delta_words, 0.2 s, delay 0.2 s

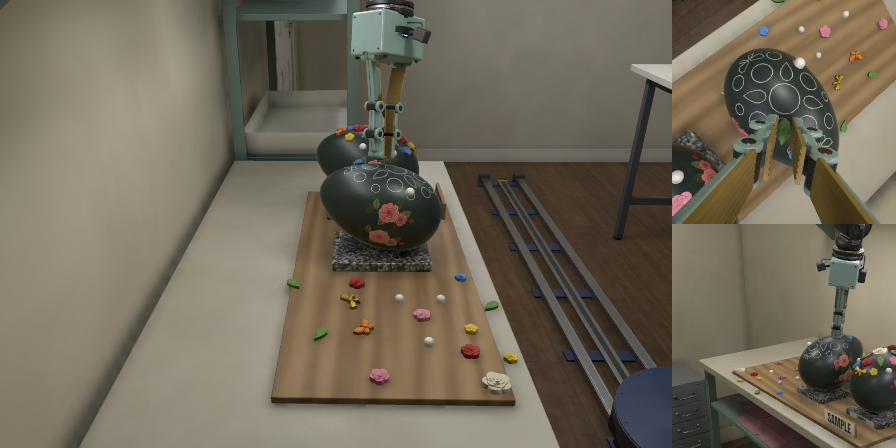R 86 354 1097, -5 96 -28, -72 -23 -65, 16. Base. Camera 1446, 0 43 90, 100 1 0

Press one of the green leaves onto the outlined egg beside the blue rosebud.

R down 8 near 2 tipaway 0 close 6 B500500500
